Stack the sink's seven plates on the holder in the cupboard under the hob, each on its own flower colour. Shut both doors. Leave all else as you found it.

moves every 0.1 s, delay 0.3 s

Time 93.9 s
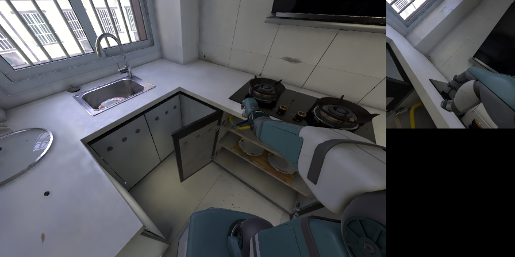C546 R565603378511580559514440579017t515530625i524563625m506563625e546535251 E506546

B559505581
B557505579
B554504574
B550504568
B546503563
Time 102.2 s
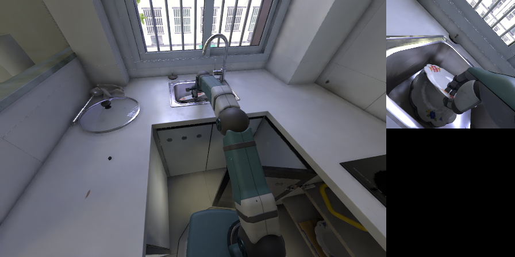C546 R505626441499600507480493598004t515540621i523559624m506560623e533571323 E506546

R502464493516500504500t501511496i499493498m499495498
R502463491516500503500t501512496i499492498m499493498
R502461489515500503500t502512495i499490496m499491496
R502457487514500503500t502513495i499489496m500489495
R503453484513500503500i499489496
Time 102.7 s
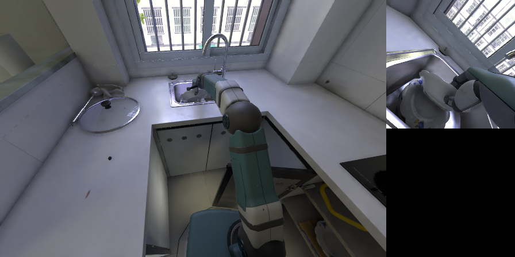C546 R505612440494595530481470593000t515543621i523558624m506557623e535557311 E506546

R504450481512500502500
R507451476510500502500
R511455469507501502500
R516465461505501501500
R520475455503502501500
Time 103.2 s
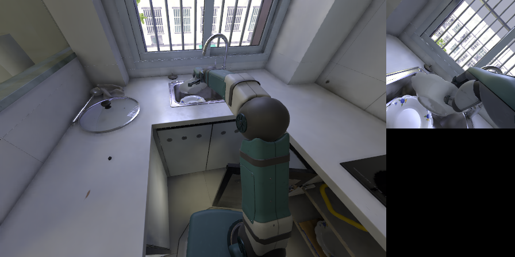C546 R507588433490585551483448584000t515542622i524556624m507557624e539546295 E506546

R522484452501502500500
R522491450498502500500
R522495449497502500500
R522498448497503499500
R522498448497503499500
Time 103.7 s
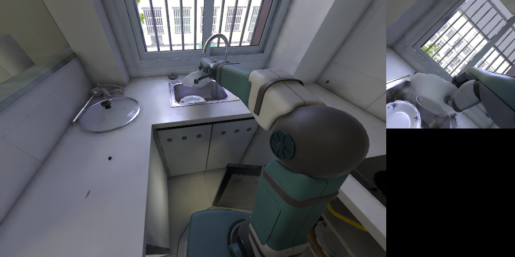C546 R516574411490582557486442580000t515542622i524556624m507557624e544536270 E506546

R521498448497503499500
R516499459497502500500t503513495i497489495m498489494
R508499479
hold
R501500501
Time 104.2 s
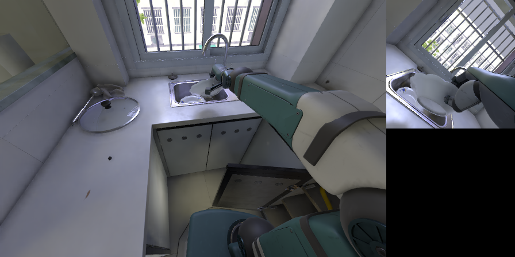C546 R527573385493584554489446583000t515542622i524556624m507557624e548536244 E506546

R501499500500500500500
hold
R500499500
R500499500
hold
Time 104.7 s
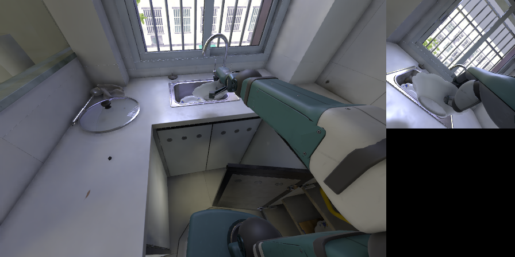C546 R528573382494585553490447584000t515542622i522556624m506557624e548536243 E506546

hold
R500499500501500500500t503512496i498488495 B499500498
B494500492
B488500483
R500498498 B481500473
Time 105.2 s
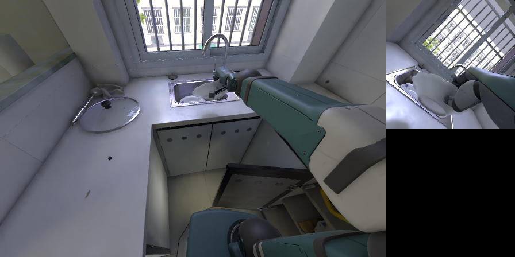C546 R528573382494585553490447584000t515542622i522556624m506557624e548536243 E506546

R501498499 B474501464
B468501455
B463502448
R501499499 B458502442
B453503435
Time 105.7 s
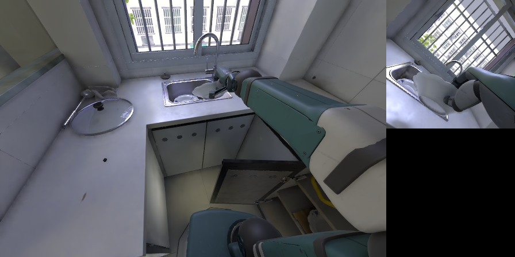C546 R528573382494585553490447584000t514541622i522555624m506556624e548536241 E506546

B449503429
B446504424
B444504421
B442504418
R501499500 B440505417
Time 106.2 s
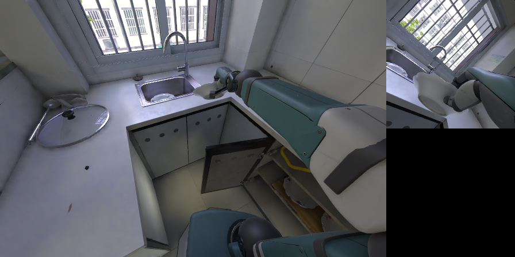C546 R528573382494585553490447584000t514541622i522555624m506556624e548536240 E506546

Ri499488494m499491495 B440505415
B440505416
B441505418
B443505421
B446504425
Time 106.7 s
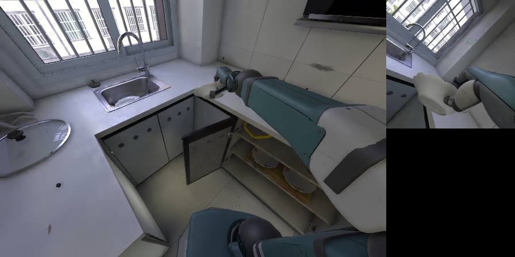C546 R528573382494585553490447584000t514541622i522555624m506556624e548536240 E506546

R500499500 B449504430
B452504434
B457503440
R500499500 B463503449
B468502456
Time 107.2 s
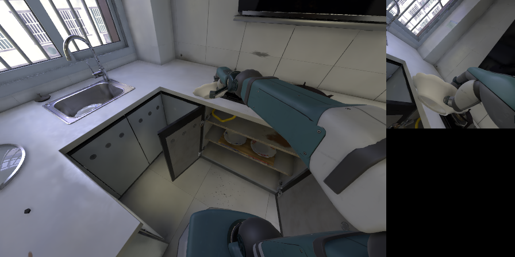C546 R528573382494585553490447584000t514541623i523555624m506556624e548536240 E506546

R500499500 B474502464
R499499500 B480501474
B487501483
R499500500 B493501491
hold
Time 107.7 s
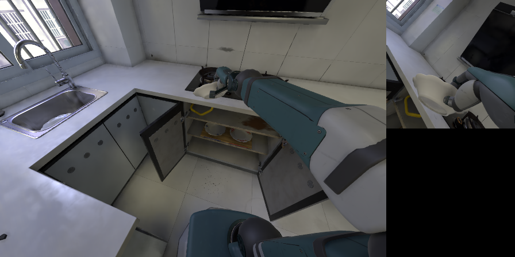C546 R528572382494585553490447584000t514541623i523555624m506556624e548536242 E506546

R500499500
hold
hold
hold
hold
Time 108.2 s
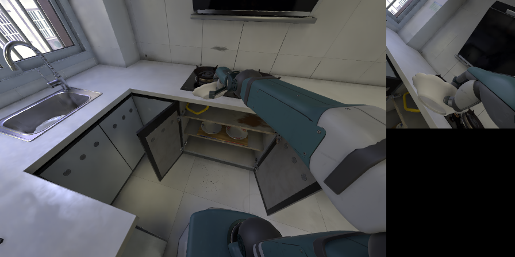C546 R528573382494585553490447584000t514541623i523555624m506556624e548536243 E506546

hold
hold
R500503499 B500500500
R501522497
R502543495
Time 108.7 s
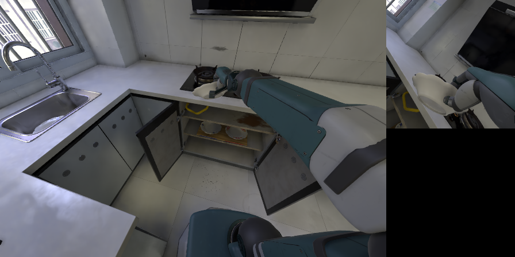C546 R528573382494585553490447584000t514541623i523555624m506556624e548536243 E506546

R503554493
R503555493
R503556493501501500500
R505556494
R508555495502502501500
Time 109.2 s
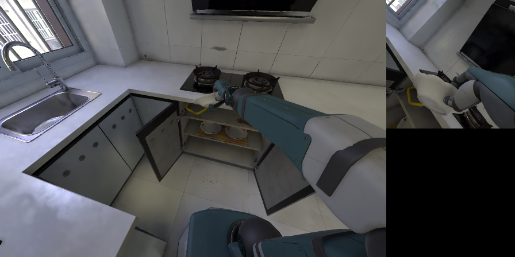C546 R529590380494584553490447584000t514541623i523555624m506556624e548535245 E506546

R511554497503503501500
R515554499505504500500
R519553500506504500500
R522552501507505500500
R525551501507506500500
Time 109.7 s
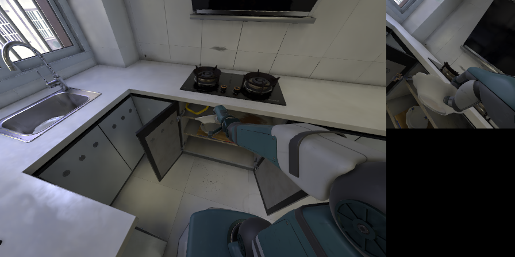C546 R533620377495583556493444582000t514541623i523555624m506556624e546535261 E506546

R527550501508506500500
R529548502509507500500
R530548503510507500500
R530548504510507499500
R531547505511507499500
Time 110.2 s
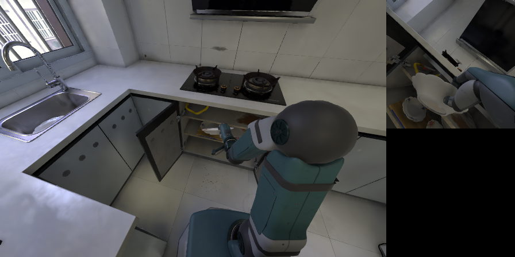C546 R545647378501575566501434575000t514541623i523555624m506556624e548545295 E506546

R531546507511507499500
R532546510512507499500
R532545513512507498500
R532543518512506497500
R532540522512506497500
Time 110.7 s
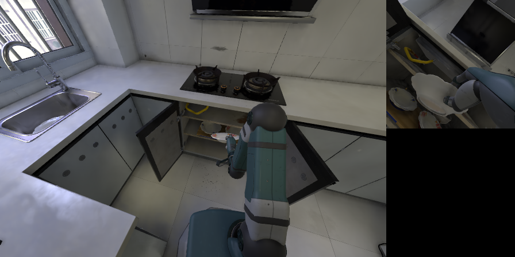C546 R561672382511563577509422562000t514541623i523555624m506556624e558576327 E506546

R533537527513506497500
R533534530512505497500
R530529533510504498500
R527523535509503498500
R522518536507502498500
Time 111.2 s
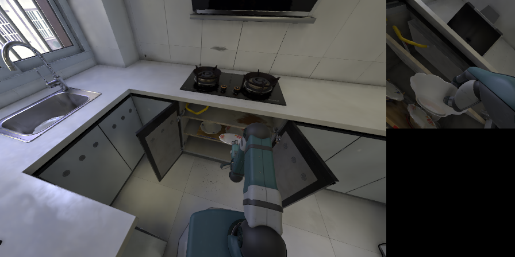C546 R578693393522544587511410543000t514541623i523555624m506556624e568609336 E506546

R519513537504502498500
R516509539502501499500
R513507540502500500500
R512506540501500500500
R511506539
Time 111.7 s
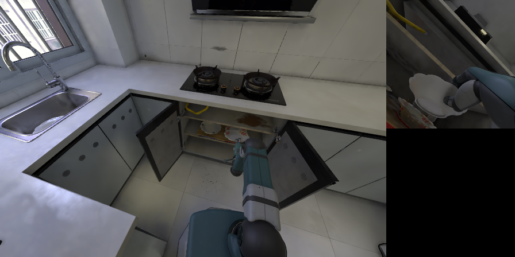C546 R590704412527533590509406532000t514541623i523555624m506557625e571628336 E506546

R509505533499500500500
R506504526497500501500
R505506519494500502500
R503509515491500503500
R502509510489500503500
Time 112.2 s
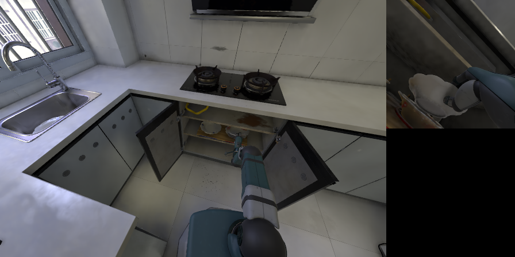C546 R596709430527533590509406532000t514541623i523555624m506557625e571640334 E506546

R501508506489500503500
R500508503490500503500
R500509501490500503500
R500504501494500502500t503515494m500493496
R500501500
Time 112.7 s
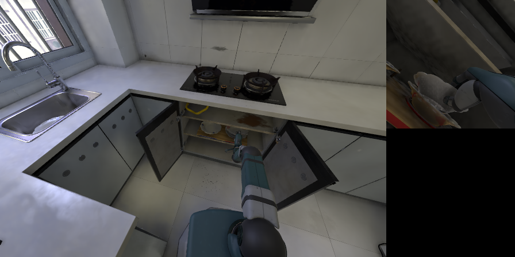C546 R598715436525549583514413547000t515540623i522554623m505555624e571637335 E506546

Rt503517494i498488495m500492497
R499499500500500500500
Rt502513495i499491496m500494497
R500498500499500500500t501505499i500497499m500499499
R500497499t500499500i500502500m500502500
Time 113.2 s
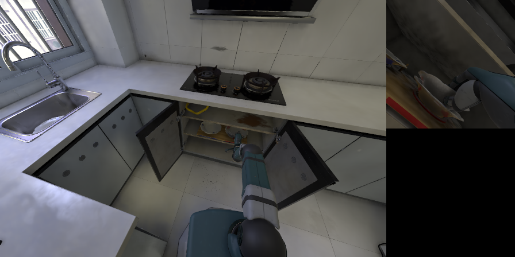C546 R598717436524556579516417553000t515540623i522553623m506554624e571635335 E506546

R500496498t500497500i500504500m500504500
R499497497t500497499i500504499m500504499
R498497493499500501500i500502500
R496498488
R495498485500500500500i500499500
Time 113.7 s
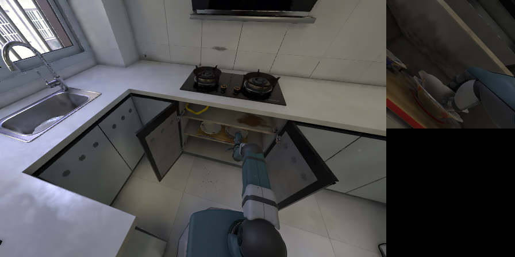C546 R597716435524557579516418554006t515535624i523556623m506557624e571633335 E506546

R495499484
R495497485
R495495483t500502499
R493490476t501500500i500501501m500501501
R491485468499500500500t500497501i500504502m500503502
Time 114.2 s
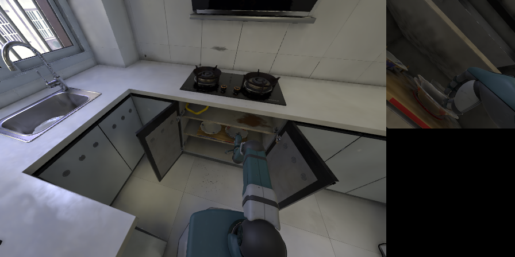C546 R595715428524557579517418555009t515534623i523557623m506559623e571627336 E506546

R489481464t500496502i501505502m500503502
R488478463498500501500t500496501i501504501m500503501
R487474465498500501500
R487468467497499501500i500502500
R486463469496499501500
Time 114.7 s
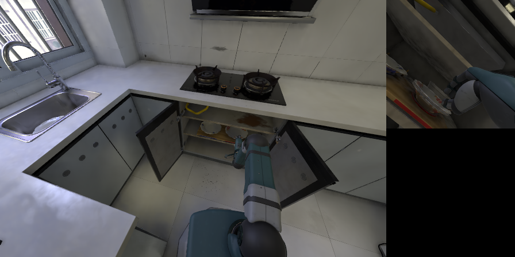C546 R591708413524558578517419556014t515532624i523561625m506562625e571613336 E506546

R486458470496499501500
R486455472496499501500
R487454473495499501500
R487452474495499502500
R487451476495499502500
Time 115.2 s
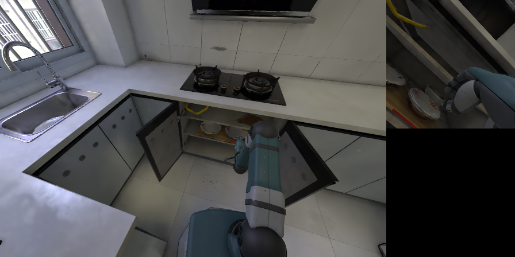C546 R584690396521563575517422561017t515531624i524563625m506563625e568587330 E506546

R488450479495499501500
R488449482496498501500
R488448485496498501500
R489447488496498501500
R490447491496498501500
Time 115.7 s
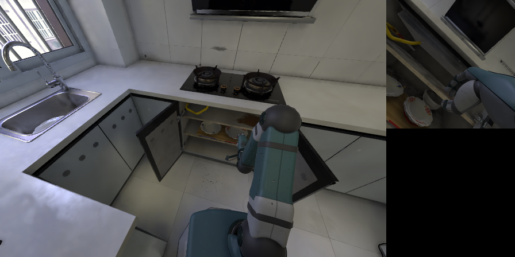C546 R577665384518570569518429568017t515531624i524563625m506563625e562558311 E506546

R490446494496498501500
R491445497496498501500
R491445499496498501500
R491445500496498501500
R491445500496498501500
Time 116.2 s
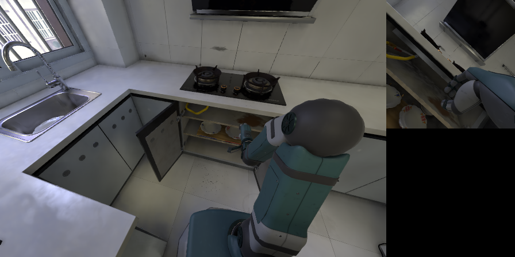C546 R571637378515575565517434573017t515531624i524563625m506563625e552538277 E506546

R491445499496498501500
R491449499497498501500
R494467500
hold
R500499501
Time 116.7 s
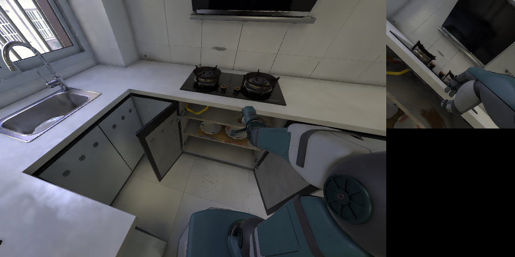C546 R567608378512579560515439578017t515531624i524563625m506563625e546535250 E506546

hold
hold
B503500505
B509500513
B517500523
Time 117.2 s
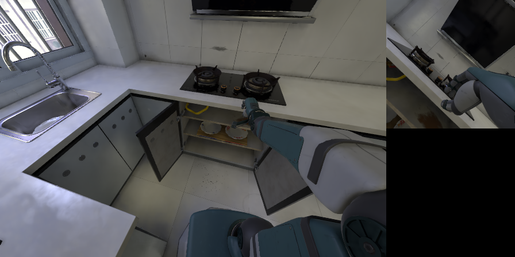C546 R566603378511580559515440579017t515531624i524563625m506563625e545535248 E506546

B523501531
R499500501 B530501540
R499500500 B535501547
B541502554
B546503563
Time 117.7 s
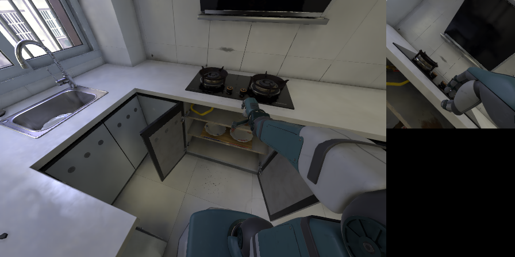C546 R566603378511580559515440578017t515531624i524563625m506563625e545535249 E506546

R499500501 B551503569
B554503573
B557504578
B559505583
B561505584
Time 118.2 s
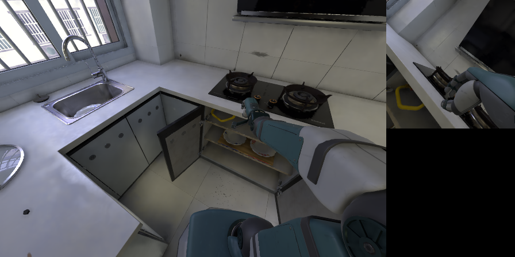C546 R565603378511580559515440578017t515531624i524563625m506563625e545535251 E506546

R499500500 B561505583
B561505582
B561505582
B559505580
B557505577
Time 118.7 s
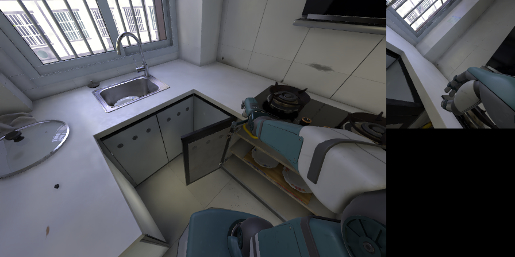C546 R565603378510580559515440579017t515531624i524563625m506563625e545535251 E506546

R500500499500500500500 B553504572
R500500500 B549504566
B545503561
B540503554
B535502545
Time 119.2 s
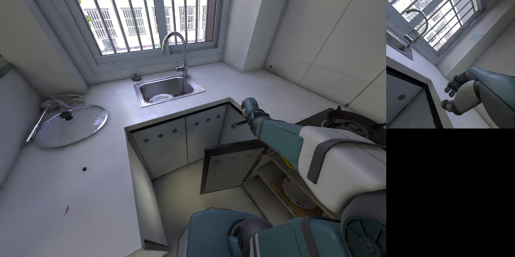C546 R565603378510580559515440579017t515531624i524563625m506563625e545535250 E506546

R500499499 B528502538
B522501528
B515501520
R501500500 B509501511
hold
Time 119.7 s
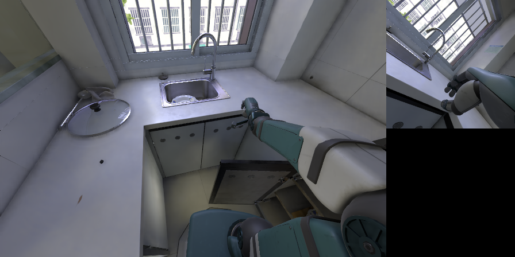C546 R565603378511580559515440579017t515531624i524563625m506563625e545535248 E506546

R501500499500500500500
hold
hold
hold
hold
